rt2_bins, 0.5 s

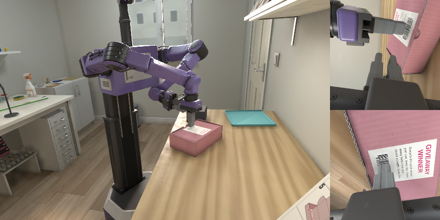R 494 -1 911, 0 0 -100, 100 0 0, 0. L 412 44 960, 96 0 -27, -27 0 -96, 12. Base. Camera 1039 -734 1305, -66 68 -33, 73 69 -5

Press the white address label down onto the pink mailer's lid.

0 127 127 119 128 128 128 255 128 128 128 128 128 128 221 128 128 128
